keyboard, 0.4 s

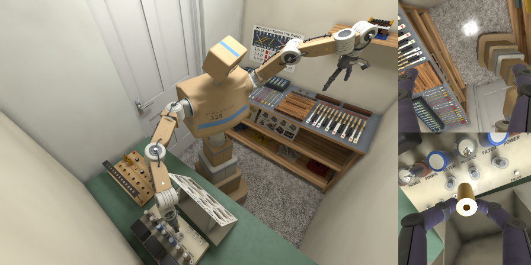R -198 1029 306, 0 100 2, -40 -2 92, 19, tips 0 -16 145, 0 20 146. L 623 580 797, 0 100 0, -88 0 -47, 126, tips 0 75 146, 0 -74 147. Base. Camera 1227, -5 74 67, 100 7 0

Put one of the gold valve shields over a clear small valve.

R> d13 r3 s24 q2 x15 L> d1
